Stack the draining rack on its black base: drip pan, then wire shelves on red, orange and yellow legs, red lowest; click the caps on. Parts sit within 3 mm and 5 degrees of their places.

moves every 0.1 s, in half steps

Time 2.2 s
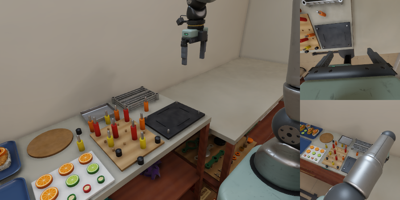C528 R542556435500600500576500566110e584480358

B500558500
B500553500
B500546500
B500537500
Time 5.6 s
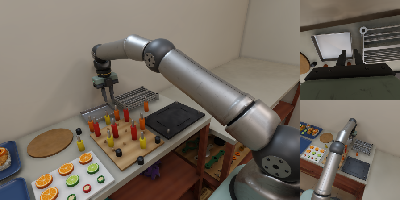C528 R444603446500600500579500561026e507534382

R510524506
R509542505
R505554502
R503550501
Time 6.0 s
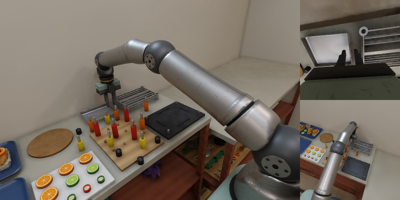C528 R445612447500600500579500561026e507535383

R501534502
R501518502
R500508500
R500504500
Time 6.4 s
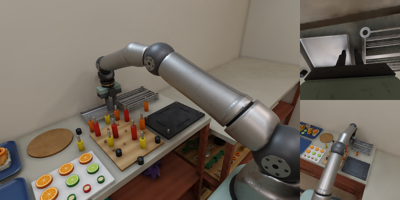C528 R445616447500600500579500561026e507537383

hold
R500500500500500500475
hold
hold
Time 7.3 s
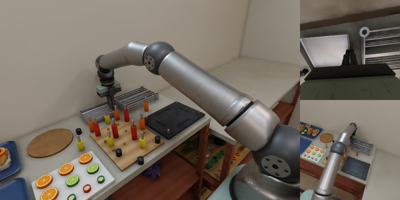C528 R446613447500600501579500561002e507536383

R511426499
R527412496
R545408492498498501500
R567420488
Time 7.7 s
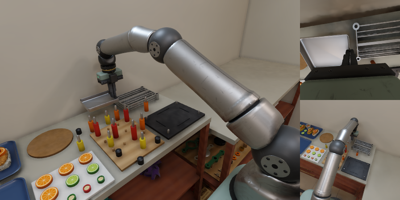C528 R451595446500600500579500561002e512524380

R582436486
R596454483500498500500
R602470483
R604484482497498499500
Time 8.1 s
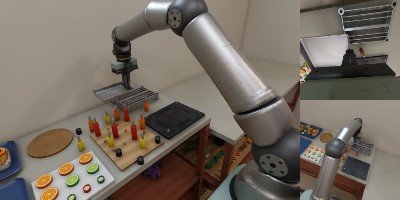C528 R472585443500600501578500562002e526506373

R606494481497498499500
R608498480500498500500
R608498480500498500500
R606500481
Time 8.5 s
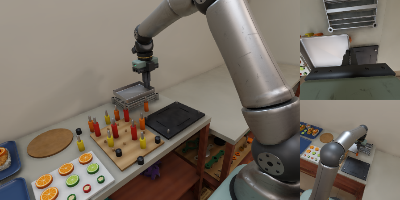C528 R496584438500600500577500564002e540494365

R607504483498498501500
R606510481
R602520483500498500500
R596536483499498498500
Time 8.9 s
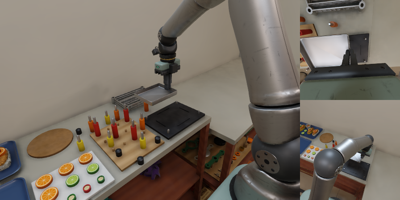C528 R519587434499600500576500565002e551488359

R586552486
R562562491
R537564494
R516544497
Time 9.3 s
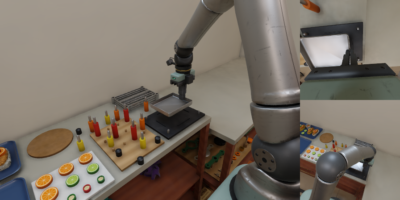C528 R533600432500600500576500565002e554488361

R504522498
hold
hold
hold
R500500500
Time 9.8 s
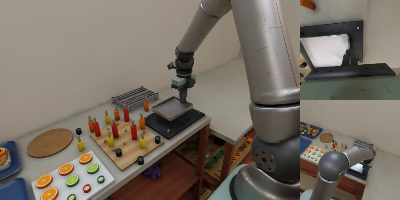C528 R534603432500600500576500565002e553489362

hold
hold
hold
R504510503
R508524507499500503500
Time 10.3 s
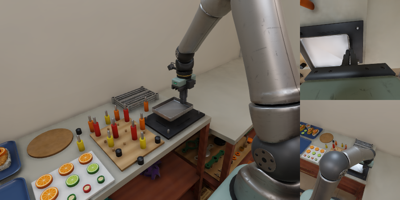C528 R535604432500600500576500565002e553490363

R505534506
R501536502499500503500
R500530500
R500522500
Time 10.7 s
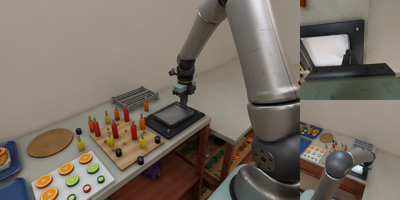C528 R535612433499600499576501565002e553492368

R500512500
hold
R500502500
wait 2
R500500500500500500520
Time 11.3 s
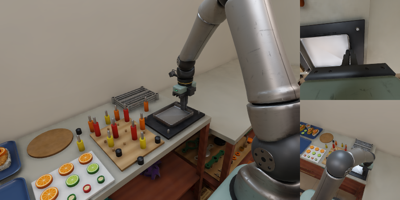C528 R535613433499600499576501565002e552493369

R500496500
R499480498
R495462498
R476446487
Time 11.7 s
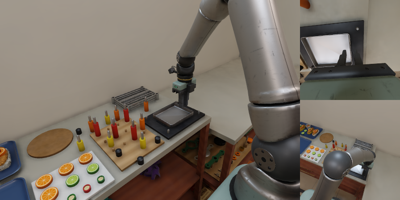C528 R534607432499600500576501565022e553491366

R451440472
R429446458500504500500
R415458452500506500522
R411468447499506498500
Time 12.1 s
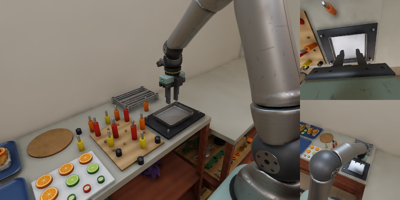C528 R518596423499600500578501563044e551487356

R408474446499508498500
R406478445500508500500
R406482445500506500500
R408482446500506500500
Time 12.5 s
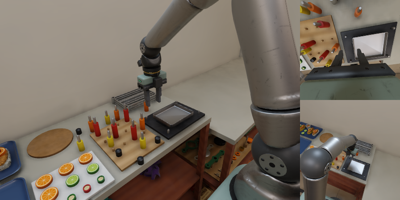C528 R497591411500600500581500559044e546486350

R406482447500508500500
R406484445500508500500
R406486445498508501500
R407488444498506501500
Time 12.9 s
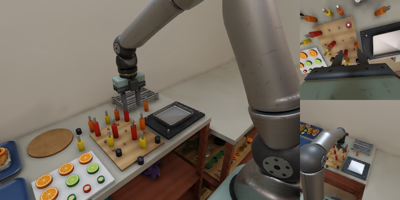C528 R476587398500600500584500553044e539487348

R408496446500506500500
R418508452
R436518464
R464520479
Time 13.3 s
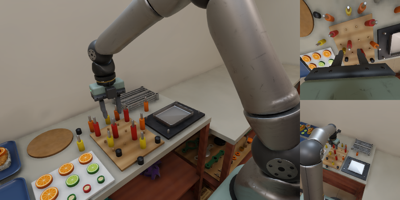C528 R460590389501600500586500552044e530491347

R486514493
R497506499
hold
hold
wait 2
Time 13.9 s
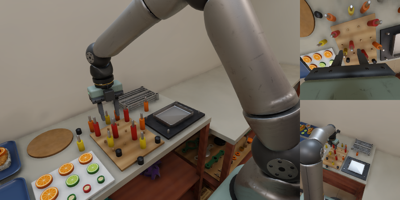C528 R459591389500600500586500552044e529492348

R506512504
R511524508
R505544506
R501560502
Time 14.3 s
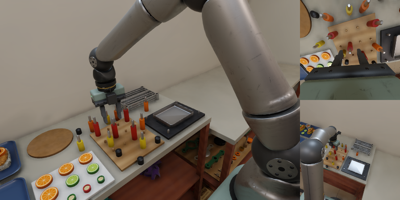C528 R460596390500600500586500552044e527493349

R500554500
R501538502
R500522500
R500510500
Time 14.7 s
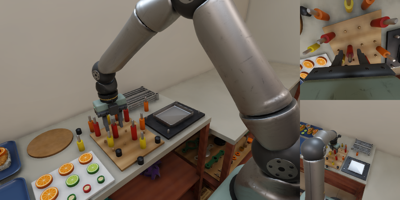C528 R460606390500600500586500552044e524495351

hold
R500500500
R500500500500502500460
R500500500500502500460
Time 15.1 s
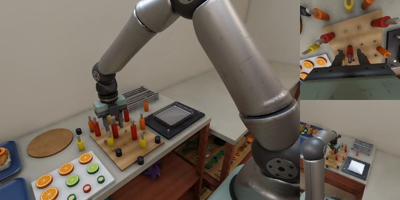C528 R461606390500600500586500551033e524495351

R500500500500500500467
hold
R500498500
R500488500
R500474500
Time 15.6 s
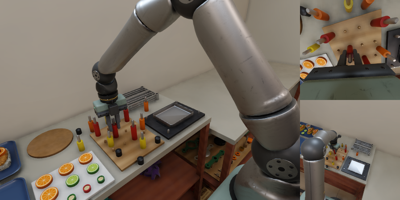C528 R461605390500600500586500551021e524495351

R502456499
R504438500
R516420501
R531414501
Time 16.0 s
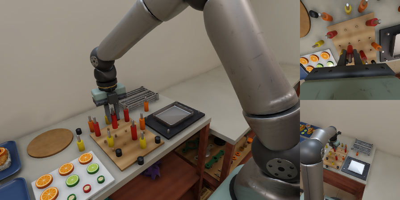C528 R462592390500600500586500551021e530491347

R556426502
R577446504
R590474504
R597500503
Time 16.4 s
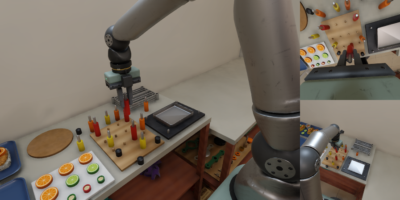C528 R478580390500600500586500551021e544484341

R598518502
R598526502
R597532503
R592534503
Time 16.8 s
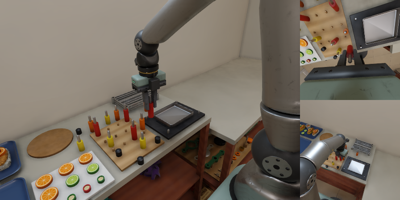C528 R500585391500600500586500551021e555481335

R579532503
R561528502
R534520502
R513512500
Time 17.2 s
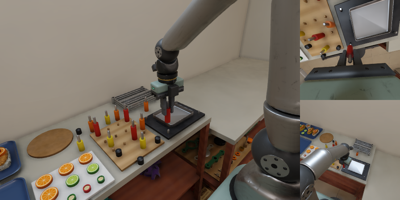C528 R513591391500600500586500551021e559480334

hold
hold
R500500500
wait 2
R500514500
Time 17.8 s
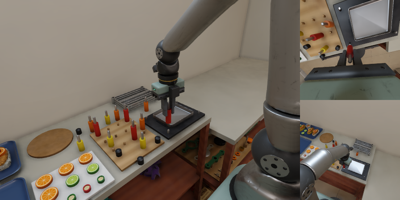C528 R513592391500600500586500551021e559480334

R500532500
R500540500
R499540498
R499534498
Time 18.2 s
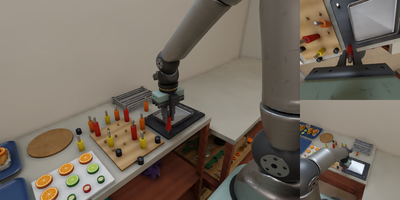C528 R513601391500600500586500551021e555481338

R500528500
R502524499
R500524500
R500520500500500500500
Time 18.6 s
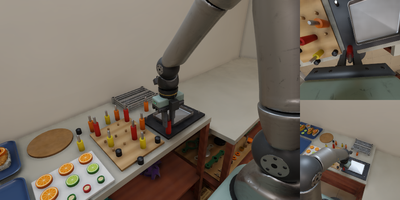C528 R513605391500600500586500551021e553482341

hold
R500506500
R500502500
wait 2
R500500500500500500524
hold
